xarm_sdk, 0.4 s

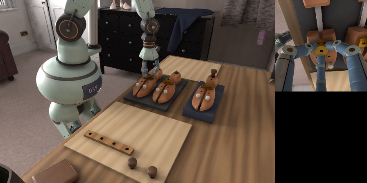R 281 191 92, 0 -1 -100, 81 -59 0, 21, tips 0 -17 146, 16 10 146, -17 10 146. Base. Camera 701 -684 538, -42 76 -49, 88 48 0
arm.set_servo_cartesian([281.1, 191.5, 92.2, 179.9, 0.3, 54.0])
arm.set_gripper_position(126)
arm.move_thumb(0.0, -17.2, 146.1)
arm.move_index(16.4, 9.6, 145.9)
arm.move_middle(-16.9, 9.5, 146.3)
base.move(0.0, 0.0, 0.0)

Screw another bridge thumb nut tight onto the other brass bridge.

arm.set_servo_cartesian([282.7, 192.2, 91.4, 179.8, 0.1, 2.7])
arm.set_gripper_position(37)
arm.move_thumb(0.0, -11.8, 143.5)
arm.move_index(8.6, 7.0, 142.8)
arm.move_middle(-8.3, 5.0, 142.6)
base.move(0.0, 0.1, 0.0)
